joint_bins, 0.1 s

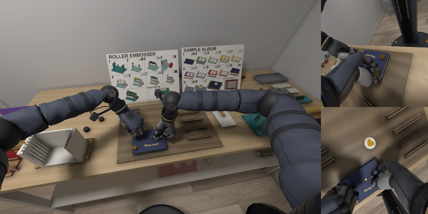R joints 78 36 -94 107 83 -75 143, 445 -48 48, -23 68 -70, 23 -66 -72, 0, tips 16 43 124, 24 52 125, 5 46 122, -10 41 60, -21 40 55. L joints 78 28 -93 82 119 -73 -85, 474 51 48, 0 -1 -100, 67 75 0, 16, tips 15 -28 125, 25 -57 126, 7 -61 126, -10 -40 66, -21 -39 60. Torso joints 661. Base. Head -10 46. Camera 128 -14 574, 69 -12 -72, -17 -98 0

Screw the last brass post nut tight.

128 128 128 128 128 128 128 0 128 128 128 128 128 128 128 128 128 128 128 128 128 128 128 131 124 124 123 131 121 116 0 130 119 125 127 132 127 128 132 126 128 128 126 128 128 126 128 128 128 128 128 128
